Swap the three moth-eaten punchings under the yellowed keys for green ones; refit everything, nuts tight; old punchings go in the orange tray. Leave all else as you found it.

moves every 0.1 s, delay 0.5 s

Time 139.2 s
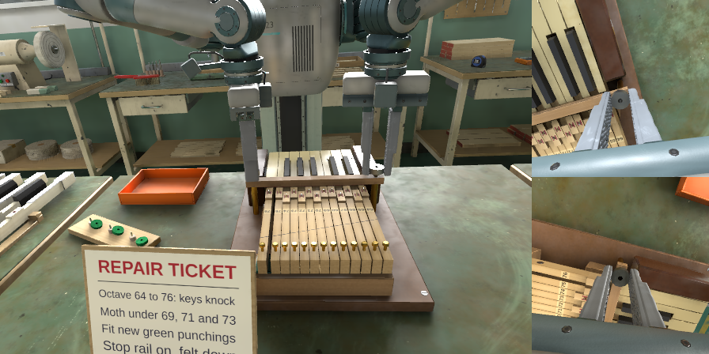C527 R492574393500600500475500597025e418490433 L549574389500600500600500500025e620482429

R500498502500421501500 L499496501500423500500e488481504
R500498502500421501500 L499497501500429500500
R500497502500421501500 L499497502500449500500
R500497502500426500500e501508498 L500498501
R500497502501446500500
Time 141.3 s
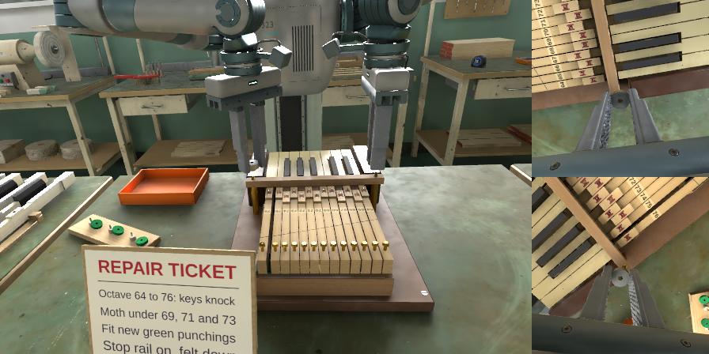C527 R492570397500600500415500448025e415495433 L549570393500600500525500597025e619471433

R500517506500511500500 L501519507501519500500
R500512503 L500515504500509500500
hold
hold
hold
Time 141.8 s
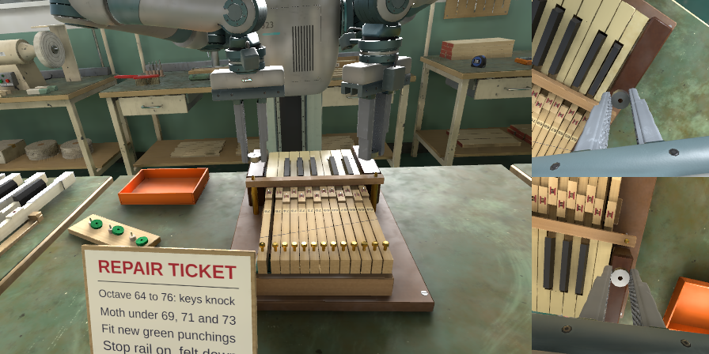C527 R493572406500600500400500509025e414492435 L550572402500600500588500547027e624476434

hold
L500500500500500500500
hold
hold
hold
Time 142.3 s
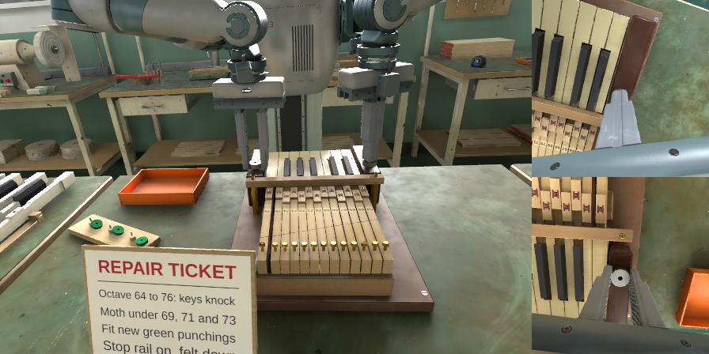C527 R493576407500600500401500515025e414494434 L550573402500600499593500536000e624477433

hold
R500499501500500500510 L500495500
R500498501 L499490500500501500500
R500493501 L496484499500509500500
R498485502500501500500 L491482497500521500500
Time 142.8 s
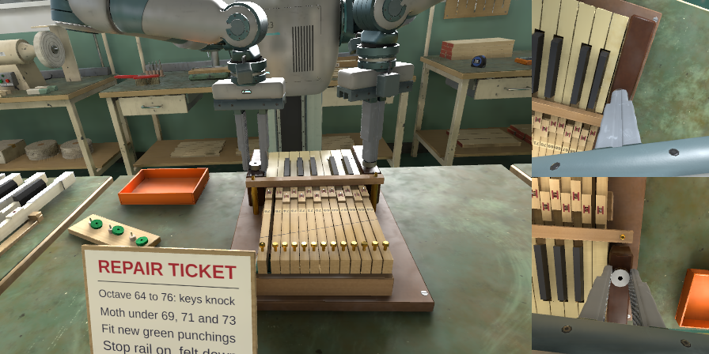C527 R493576407500600500401500515025e414494434 L550573402500600499594500535000e624477433

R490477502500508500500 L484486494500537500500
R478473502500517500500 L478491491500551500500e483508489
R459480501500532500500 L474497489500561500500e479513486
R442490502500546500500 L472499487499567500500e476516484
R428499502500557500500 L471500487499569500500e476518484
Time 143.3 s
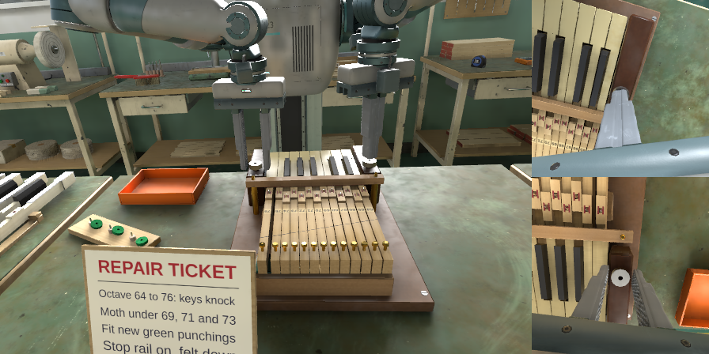C527 R493575407500600500401500515035e414494434 L549570402500600499596500528000e624476434

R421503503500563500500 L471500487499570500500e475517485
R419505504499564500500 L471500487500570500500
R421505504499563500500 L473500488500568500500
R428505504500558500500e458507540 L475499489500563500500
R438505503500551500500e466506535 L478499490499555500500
